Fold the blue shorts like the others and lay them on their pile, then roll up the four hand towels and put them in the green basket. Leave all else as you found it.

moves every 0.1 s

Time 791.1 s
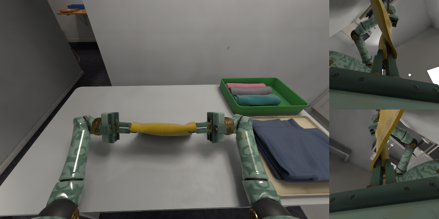C545 R526596318401492485502580440007e572611254 L479597318599491486501420560009e433611255 E500545

R500505498518500500500 L499505498518500501500
R501504498518499500500 L499504498518500501500e507499502
R501505498517499499500 L500505498518501502500
R501506498517499498500 L500505498518501502500
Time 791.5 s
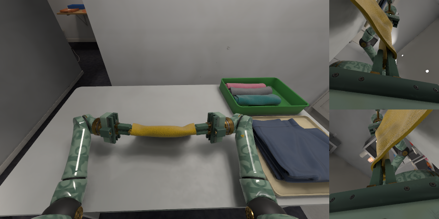C545 R526599318401497483503593463007e570611255 L479600318599497483503407537009e435610256 E500545

R501506497518499498500 L499506497517501502500e494500500
R500506496518499498500e504501499 L499506496517502503500e490500498
R500506495517498498500 L499507495518502503500e491500497
R501507494517498497500 L500507494518502503500
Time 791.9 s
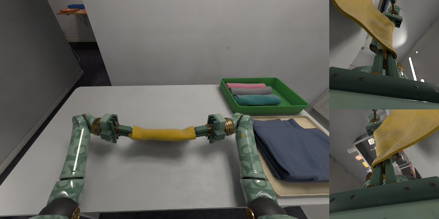C545 R526601316402504482506599488007e571611255 L479602316598504481507401512008e433610255 E500545

R501507494517499497500e505502495 L499507494517501503500e498502495
R501507493517499498500e508502493 L499507494517501503500e496502494
R501508493518498498500e507502493 L499508493518502503500e494502493
R500508493518498498500e502502494 L499508493518502503500e495502493
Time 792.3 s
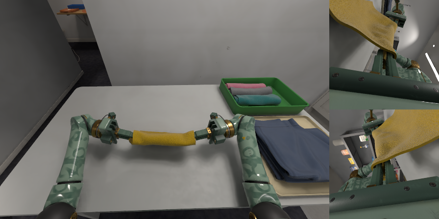C545 R526605314402513482510598514007e572612252 L478606314597513482511402486008e432611253 E500545

R501508493517498497500e501503493 L499508493517502503500
R501508493517498497500e503503493 L500508493517502503500
R501509493517497497500 L500509494517503503500e501503493
R501509493517497497500 L499509494517504503500e497502493
